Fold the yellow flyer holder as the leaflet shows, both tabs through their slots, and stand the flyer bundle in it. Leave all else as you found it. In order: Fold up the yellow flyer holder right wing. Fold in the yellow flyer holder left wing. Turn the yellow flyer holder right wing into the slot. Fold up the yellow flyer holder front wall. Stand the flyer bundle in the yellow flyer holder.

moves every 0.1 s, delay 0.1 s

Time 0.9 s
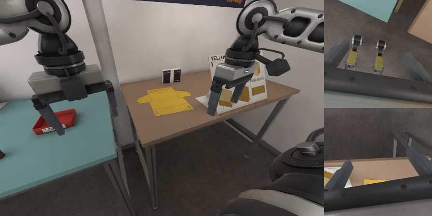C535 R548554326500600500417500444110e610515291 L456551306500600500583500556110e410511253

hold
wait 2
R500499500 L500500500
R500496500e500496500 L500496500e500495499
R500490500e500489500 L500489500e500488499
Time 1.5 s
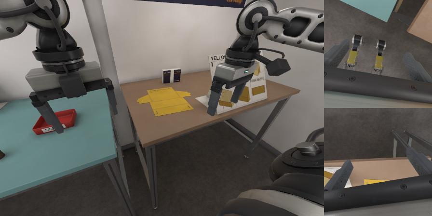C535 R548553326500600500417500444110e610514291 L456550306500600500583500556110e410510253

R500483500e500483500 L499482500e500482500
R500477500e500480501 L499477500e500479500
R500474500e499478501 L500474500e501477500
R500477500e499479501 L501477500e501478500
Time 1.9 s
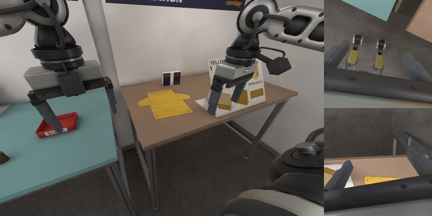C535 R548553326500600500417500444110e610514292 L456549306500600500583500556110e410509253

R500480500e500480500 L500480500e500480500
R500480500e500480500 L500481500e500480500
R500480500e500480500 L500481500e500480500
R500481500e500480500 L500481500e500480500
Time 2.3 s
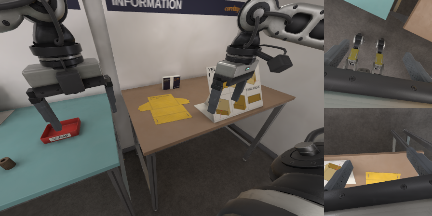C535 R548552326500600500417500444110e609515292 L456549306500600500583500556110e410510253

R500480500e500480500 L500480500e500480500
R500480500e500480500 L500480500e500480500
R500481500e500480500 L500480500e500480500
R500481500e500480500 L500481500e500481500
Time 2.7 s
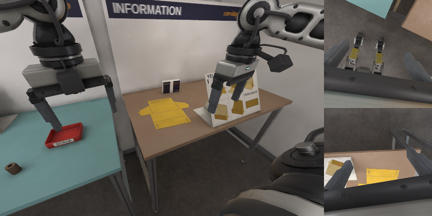C535 R548552326500600500417500444110e609514292 L456549306500600500583500556110e410509253

R500484500e501481499 L500484500e499483500
R500490500e501485499 L500490500e498487500
hold
hold
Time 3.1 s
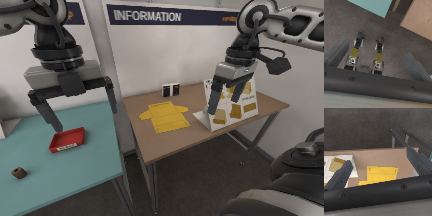C535 R548554326500600500417500444110e610515291 L456551306500600500583500556110e410511253

hold
hold
hold
B500500499
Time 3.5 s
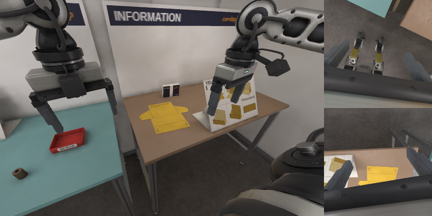C535 R548554326500600500417500444110e610515291 L456550306500600500583500556110e410511253

B500500494
L500500500 B500500487
B500500479
B500500471
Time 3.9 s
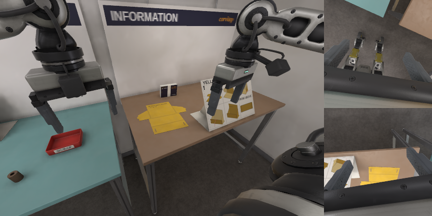C535 R548554326500600500417500444110e610515291 L456550306500600500583500556110e410511253

B500500463
R501500499 L501500500 B500500456
B500500450
B500500444
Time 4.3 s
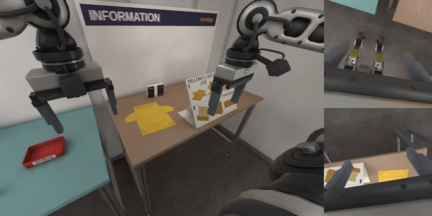C535 R549554325500600500417500444110e610515291 L456551306500600500583500556110e410511253

B500500438
B500500433
R501500500 B500500429
L501500501 B500500425
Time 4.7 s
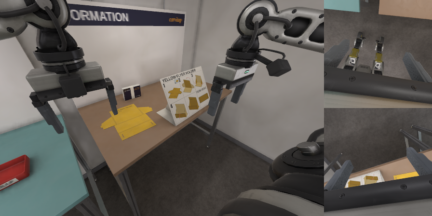C535 R549554325500600500417500444110e608515294 L456551306500600500583500556110e409511251

B500500422
B500500419
B500500418
B500500418
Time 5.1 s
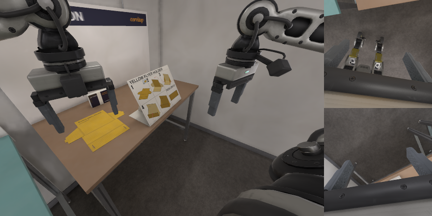C535 R549554325500600500417500444110e610515291 L457551307500600500583500556110e410511254

B500500418
B500500418
B500500420
B500500422
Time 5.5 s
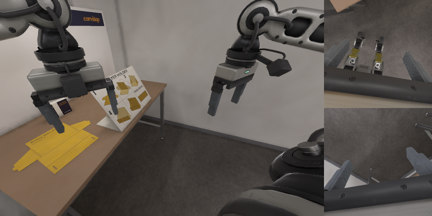C535 R549554325500600500417500444110e608515294 L457551307500600500583500556110e409511251

B500500425
B500500429
B500500434
B500500439
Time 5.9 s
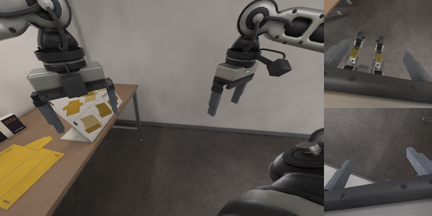C535 R549554325500600500417500444110e610515291 L457551307500600500583500556110e410511254

L499499499 B500500444
B500500451
B500500458
R499499500 B500500464
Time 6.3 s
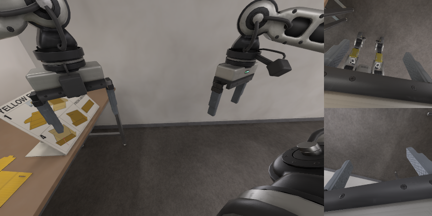C535 R549554325500600500417500444110e609515292 L456550306500600500583500556110e409511252

B500500471
B500500479
B500500488
R499500501 L499501500 B500500495
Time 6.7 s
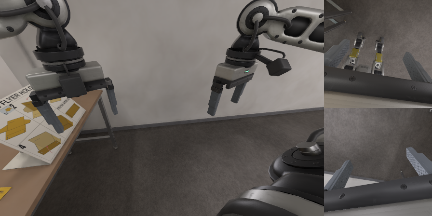C535 R549554325500600500417500444110e610515291 L456550306500600500583500556110e410511253

B504500499
L499500500 B511500501
B520500501
R499501501 B528500501
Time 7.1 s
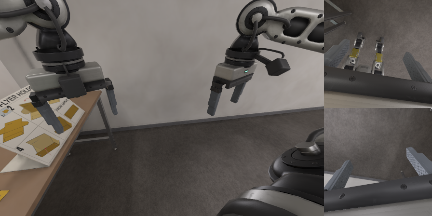C535 R548554326500600500417500444110e609515292 L456550306500600500583500556110e410511254

B535500501
B541500501
B548500501
B554500502
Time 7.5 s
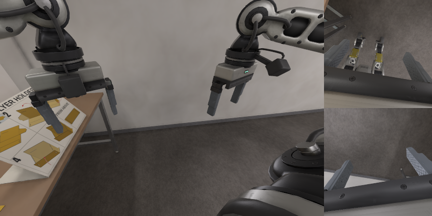C535 R548554326500600500417500444110e611515289 L456550306500600500583500556110e411511251

B558500502
B562500502
B566500502
B568500503
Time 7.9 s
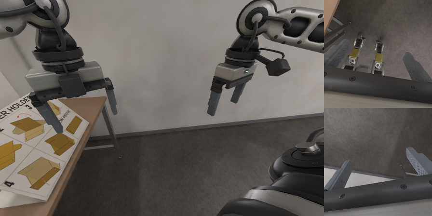C535 R548554326500600500417500444110e610515292 L456550306500600500583500556110e410511253

B570501503
B570501502
B570500502
B569500503
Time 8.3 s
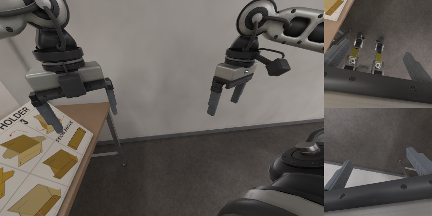C535 R548554326500600500417500444110e612515288 L456550306500600500583500556110e412511250

B567500503
B564500502
B560500502
B555500502
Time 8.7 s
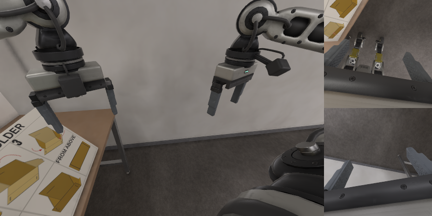C535 R548554326500600500417500444110e612515288 L456550306500600500583500556110e412511250

B549500502
B544500501
B537500501
B530500501
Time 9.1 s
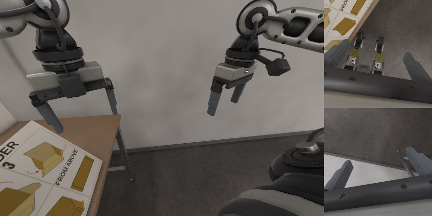C535 R548554326500600500417500444110e610515291 L456550306500600500583500556110e410511253

B522500501
B514500500
B506500500
B501500502
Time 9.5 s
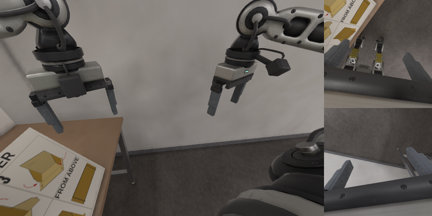C535 R548554326500600500417500444110e610515291 L456551306500600500583500556110e410511253

B500500507
B500500513
B500500520
B501500525
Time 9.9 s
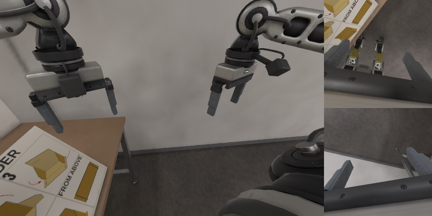C535 R548554326500600500417500444110e610515291 L456550306500600500583500556110e410511253

L500500499 B501500531
R499500501 B500500536
L499500500 B500500541
B500500546
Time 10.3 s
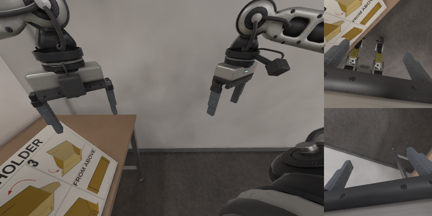C535 R548554326500600500417500444110e610515292 L456550306500600500583500556110e410511253

B500500552
R499500500 B500500557
B500500561
B500500564
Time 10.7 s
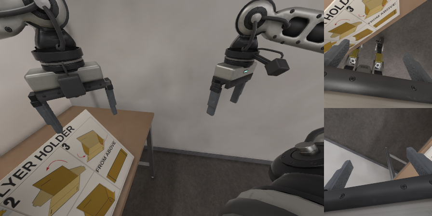C535 R548554326500600500417500444110e609515292 L456550306500600500583500556110e410511253

B500500568
B500500571
L499500499 B500500575
B500500577
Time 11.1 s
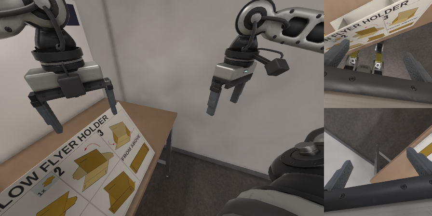C535 R548554326500600500417500444110e609515292 L456550306500600500583500556110e409511253

B500500580
B500500582
B500500583
B500500584
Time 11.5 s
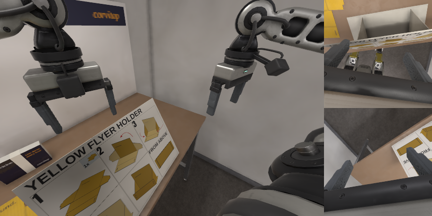C535 R548554326500600500417500444110e612515289 L456550306500600500583500556110e410511256

B500500584
B500500585
B500500585
B500500584
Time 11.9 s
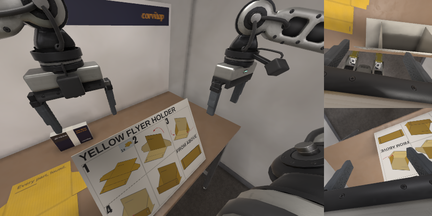C535 R548554326500600500417500444110e609515292 L456550306500600500583500556110e409511253

B500500583
B500500581
B500500579
B500500577
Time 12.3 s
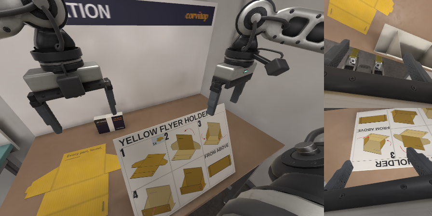C535 R548554326500600500417500444110e609515292 L456550306500600500583500556110e409511253

B500500575
B500500572
B500500568
B500500565
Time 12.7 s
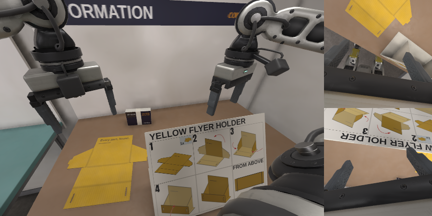C535 R548554326500600500417500444110e610515292 L456550306500600500583500556110e409511253

B500500561
B500500556
B500500551
L501500501 B500500546
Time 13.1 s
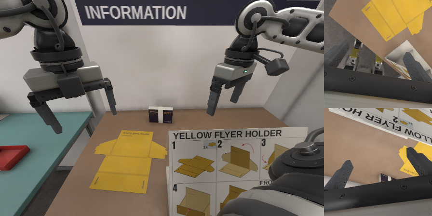C535 R548554326500600500417500444110e610515292 L456550306500600500583500556110e409511253

B500500541
B500500536
B500500531
R501500500 B500500525
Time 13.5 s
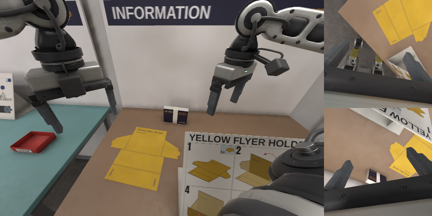C535 R548554326500600500417500444110e610515291 L456550306500600500583500556110e410511254

B500500519
L501500500 B500500513
R501500499 B500500507
hold
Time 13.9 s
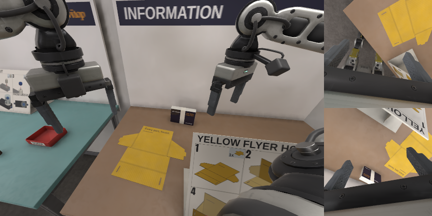C535 R548554326500600500417500444110e610515291 L456550306500600500583500556110e410511253

R500500500
hold
hold
hold
hold
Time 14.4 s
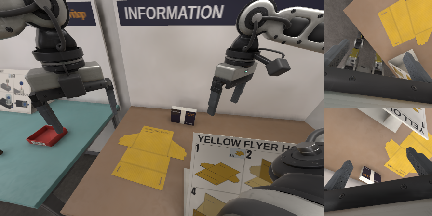C535 R548554326500600500417500444110e610515291 L456550306500600500583500556110e410511253

R499501501500501501500
R498504503499503502500
R497507505498506503500e500507504
R496510508497508505500e501513506
R493512510497510506500e500515508
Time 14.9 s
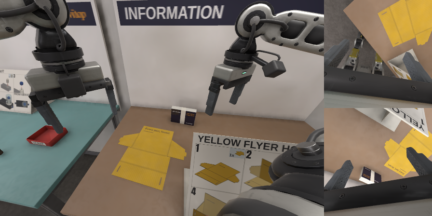C535 R547556327496600498414496450110e610518293 L456550306500600500583500556110e410511253

R491515511496512506500e499517510
R489519512495513507500e497518511
R486522514494514507500e497520512
R484525515493516507500e495521514
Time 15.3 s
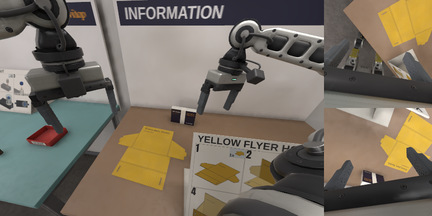C535 R543563332485599493407484467110e609526298 L456550306500600500583500556110e410511253

R481528515492517506500e492521517
R478530515492517504500e489521518
R475532514492517503500e487521520
R473534513492516502500e485520521
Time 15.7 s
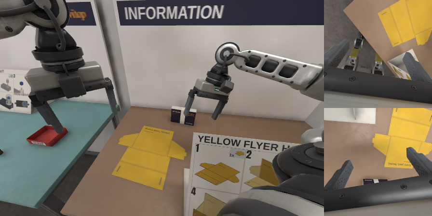C535 R534576339475596486404474494110e604536306 L456550306500600500583500556110e410511253

R471535512492516500500e482518522
R470535510493515498500e479512523
R470534509495514496500e477508522
R472533509496514494500e474507522
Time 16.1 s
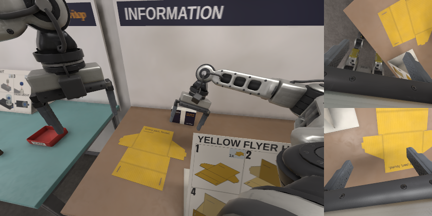C535 R523590343472594480405475517110e598541313 L456551306500600500583500556110e410511253

R474533508497513493500e474506520
R477531508499512493500e473502519
R480529509501511492500e474498517
R484526510503511491500e475495515
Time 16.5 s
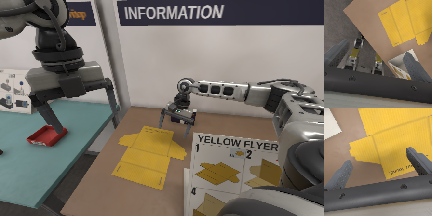C535 R511605348479596481409488539110e583543324 L456550306500600500583500556110e410511253

R488522511504510492500e476494513
R491519512505509492500e478492511
R494516514506508492500e478492510
R496512514506506493500e481491508
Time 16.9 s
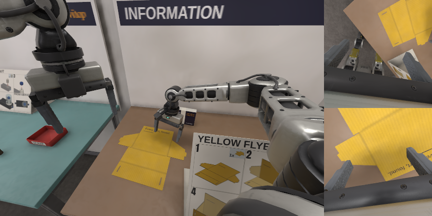C535 R506615353490599490414497552110e573540329 L456550306500600500583500556110e410511253

R498509513506505494500e484492506
R499506512506505495500e486493505
R500504510505504497500e490493504
R501503508503503498500
